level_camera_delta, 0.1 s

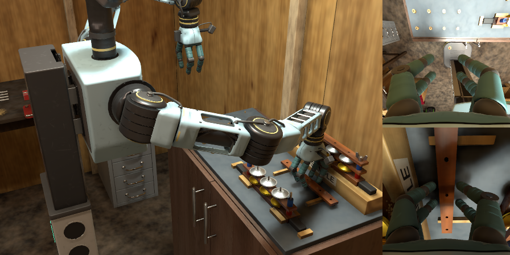R 344 787 1095, 0 100 -1, -91 0 -40, 34, tips 18 -25 132, 19 25 131, -19 25 131, -19 -25 131. L -16 498 1330, 0 100 0, 40 0 -91, 40, tips 18 28 131, 19 -28 131, -19 -28 131, -19 28 131. Base. Camera 831, -1 48 88, 100 2 0

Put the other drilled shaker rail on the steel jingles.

R500502500500500500501t500500500i500500500m500500500r500500500 L500500500i500500500m500500500r500501500 B500500500
